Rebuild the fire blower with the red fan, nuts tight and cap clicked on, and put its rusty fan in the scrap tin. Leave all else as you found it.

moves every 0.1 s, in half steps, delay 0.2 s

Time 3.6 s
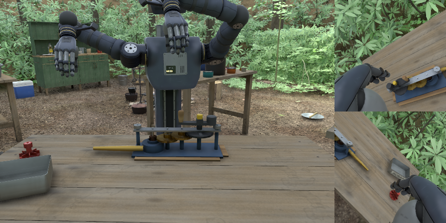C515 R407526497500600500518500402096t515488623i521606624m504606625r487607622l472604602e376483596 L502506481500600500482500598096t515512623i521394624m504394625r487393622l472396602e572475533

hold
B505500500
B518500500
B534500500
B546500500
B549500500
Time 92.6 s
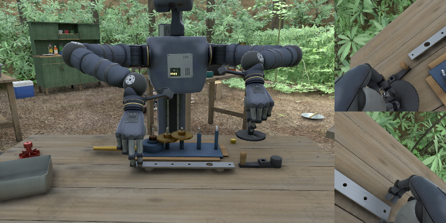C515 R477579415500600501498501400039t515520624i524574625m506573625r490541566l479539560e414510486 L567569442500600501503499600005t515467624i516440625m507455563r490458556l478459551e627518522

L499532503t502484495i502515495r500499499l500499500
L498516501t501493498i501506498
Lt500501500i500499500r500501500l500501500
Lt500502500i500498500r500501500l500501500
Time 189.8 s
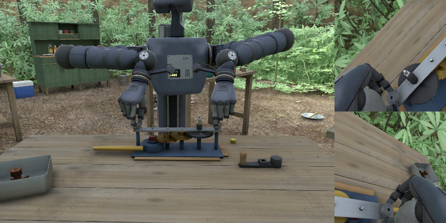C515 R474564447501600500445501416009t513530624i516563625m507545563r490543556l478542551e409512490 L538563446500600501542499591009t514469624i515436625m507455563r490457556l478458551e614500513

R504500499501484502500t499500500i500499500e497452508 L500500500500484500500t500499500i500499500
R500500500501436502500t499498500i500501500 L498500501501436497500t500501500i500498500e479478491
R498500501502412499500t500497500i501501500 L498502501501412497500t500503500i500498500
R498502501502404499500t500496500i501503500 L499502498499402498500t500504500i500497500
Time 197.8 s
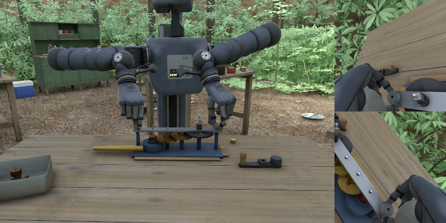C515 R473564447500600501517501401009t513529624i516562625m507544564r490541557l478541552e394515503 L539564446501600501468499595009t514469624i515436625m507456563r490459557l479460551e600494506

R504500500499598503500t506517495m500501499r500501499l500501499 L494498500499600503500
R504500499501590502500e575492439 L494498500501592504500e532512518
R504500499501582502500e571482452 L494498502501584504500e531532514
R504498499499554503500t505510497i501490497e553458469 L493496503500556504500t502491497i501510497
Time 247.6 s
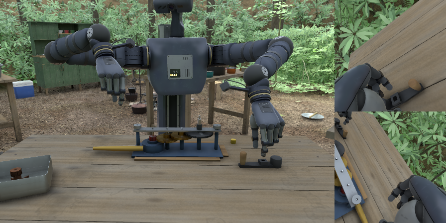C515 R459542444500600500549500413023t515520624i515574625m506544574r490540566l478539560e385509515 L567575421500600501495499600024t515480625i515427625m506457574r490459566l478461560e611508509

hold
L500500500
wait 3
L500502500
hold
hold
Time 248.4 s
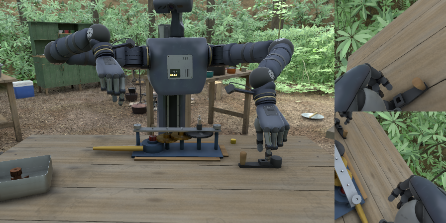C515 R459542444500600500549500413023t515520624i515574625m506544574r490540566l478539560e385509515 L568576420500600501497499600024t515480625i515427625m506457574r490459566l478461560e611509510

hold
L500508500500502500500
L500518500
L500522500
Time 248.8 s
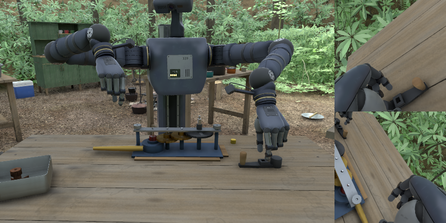C515 R459542444500600500549500413023t515520624i515574625m506544574r490540566l478539560e385509515 L568577420500600501497499600024t515480625i515427625m506457574r490459566l478461560e611509509

L500520500t500495500i500505500
L500516500t500494500
L500514500t500494500i500506500
L500508500t500495500i500506500
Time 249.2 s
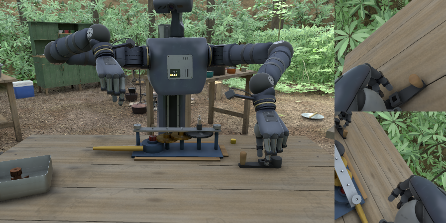C515 R459542444500600500549500413023t515520624i515574625m506544574r490540566l478539560e385509515 L568581420500600501498499600018t515476625i515430626m506457574r490459566l478461560e611512509

Lt500495500i500506500
Lt500495500i500506500
Lt500495500i501506500
Lt501495498i501506498
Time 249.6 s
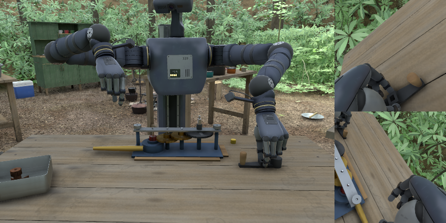C515 R459542444500600500549500413023t515520624i515574625m506544574r490540566l478539560e385509515 L568582419500600501498499600010t515471625i515436626m506457574r490459566l478461560e611512509

Lt502486495i503515494m500500498r500500498l501499498
Lt502477491i504523490m500500497r500500497
L500492500t502475490i504524490m500500497l501500497
L496480501m500500497r500500497l500500498
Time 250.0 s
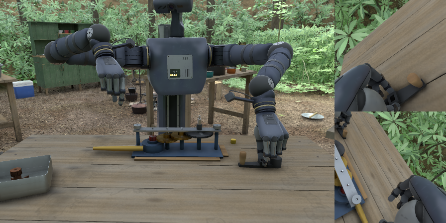C515 R459542444500600500549500413023t515520624i515574625m506544574r490540566l478539560e385509515 L568582419500600501498499600007t515470624i516438625m506456572r490459564l479460558e611512509

L486458509t503476491m500500497r500500497l500500498
L471442520500498500500m500500497r500500497l500500498
L450434532500494500500m500500497r500500497l501499498
L431436543500492500500
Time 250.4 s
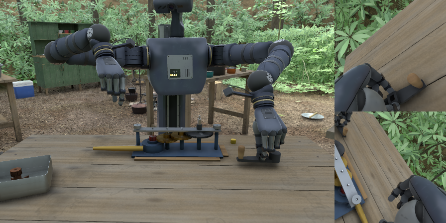C515 R459542444500600500549500413023t515520624i515574625m506544574r490540566l478539560e385509515 L565575421500600501497499600007t515469624i516438625m507456569r490460561l479460555e611508510

L420440549500492500500m500500497r500499497l500499498
L417444551500492500500
L415444553500492500500t504476491m500500497r499499498l500500498e460452491
L415444553502494499500
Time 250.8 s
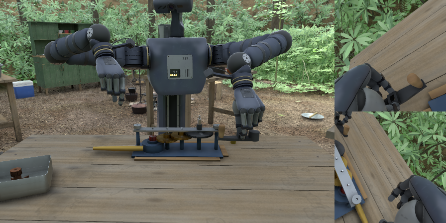C515 R459542444500600500549500413023t515520624i515574625m506544574r490540566l478539560e385509515 L549562431500600500491500600007t515469624i516438625m507456565r491459557l479459553e607499509

L417444553502494499500
L418448550500492500500m500499499r500498499l500499499
L433464543500494500500
L450484532502496499500
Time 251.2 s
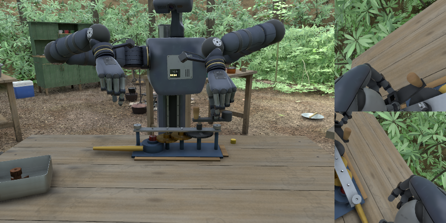C515 R459542444500600500549500413023t515520624i515574625m506544574r490540566l478539560e386509515 L531551442500600500486500599007t515469624i516438625m507456563r490458556l479459551e597490507

L474498516
L491506505
hold
hold
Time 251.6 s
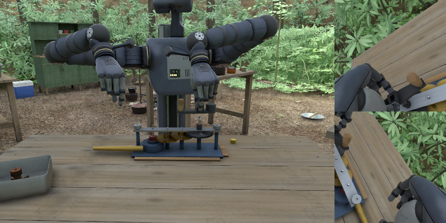C515 R459542444500600500549500413023t515520624i515574625m506544574r490540566l478539560e385509515 L524549446500600501484500599008t516469624i516438625m507455563r490457556l478458551e592488506

hold
L500500500500498500500
L502504499499498498500
L502508499500498496500
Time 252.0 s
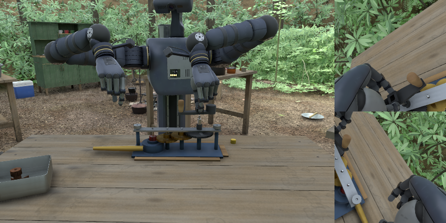C515 R459542444500600500549500413023t515520624i515574625m506544574r490540566l478539560e385509515 L524550446500600501483499599008t516469624i516438625m507455563r490457556l478458551e592488506

L502510499
L500510500
L498510501
L499510503
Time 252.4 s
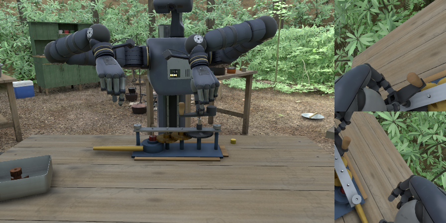C515 R459542444500600500549500413023t515520624i515574625m506544574r490540566l478539560e385509515 L524552446502600501482499598008t516469624i516438625m507455563r490457556l478458551e591489505

L501510502
L502510499
L500510500
L500510500
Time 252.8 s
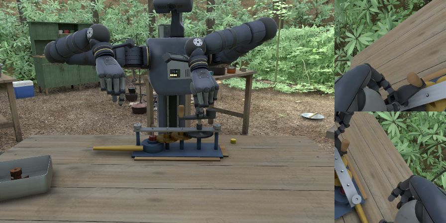C515 R459542444500600500549500413023t515520624i515574625m506544574r490540566l478539560e385509515 L524554446502600501483499598008t516469624i516438625m507455563r490457556l478458551e591490505

L500512500
L500512500
L501510502
L501510502t503477492i504522491
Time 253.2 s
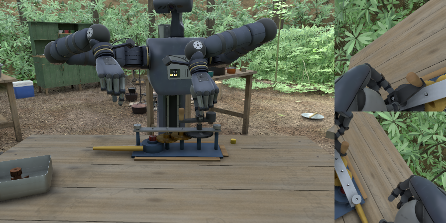C515 R459542444500600500549500413023t515520624i515574625m506544574r490540566l478539560e385509515 L524557446502600501483499598008t516469624i516438625m507455563r490457556l478458551e591491504

L500508500t501489497i501511497
Lt500501500i499500500
Lt500502500i497499500
Lt500503500i499498500
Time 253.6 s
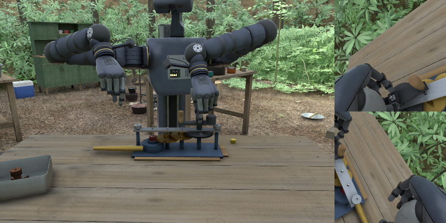C515 R459542444500600500549500413023t515520624i515574625m506544574r490540566l478539560e385509515 L524558446502600501483499598009t515470624i517437626m507455563r490457556l478458551e591492504

Lt500503500i499497500
Lt501508500i500491500m500501503r500502502l500501502
Lt500507500m500501506r500501504l500501503
Li500494500m500500507r500503504l501503504
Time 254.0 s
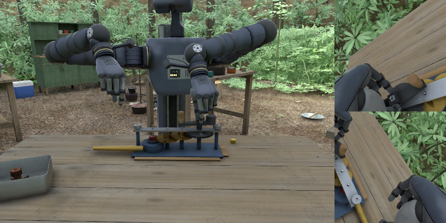C515 R459542444500600500549500413023t515520624i515574625m506544574r490540566l478539560e385509515 L524558446502600501483499598016t515475624i516433626m507456563r490457556l478459551e591492504

Li499498500m500500506r500501505l501501505
Lm500500505r500500504
Lm500500504r500500504l500500503
hold
